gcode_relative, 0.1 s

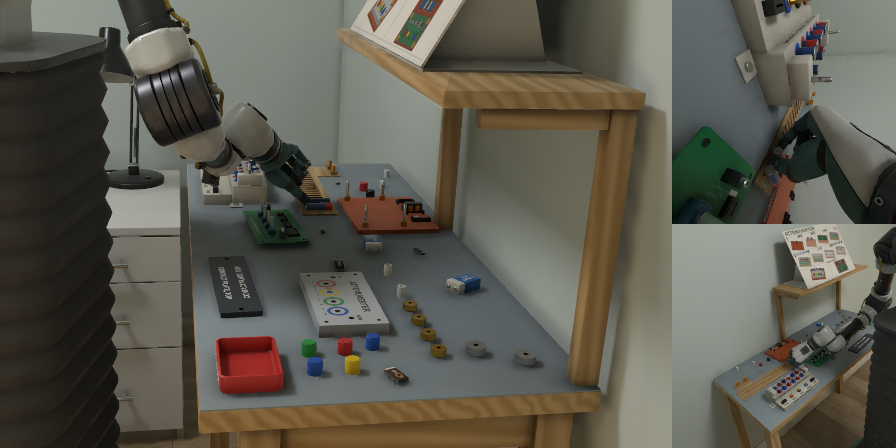R 313 -444 18, 18 -67 -72, 96 29 -3, 2, tips 15 34 124, 16 59 125, 6 44 71, -10 40 63, -21 39 56. Base. Camera -1236 -644 474, 95 9 -31, 10 -99 4

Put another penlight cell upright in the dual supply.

G91 G1 X1.8 Y0.8 Z8.4 A1.6 B0.4 C-1.3 S0.0
M100 (little) -0.2 1.1 -0.8
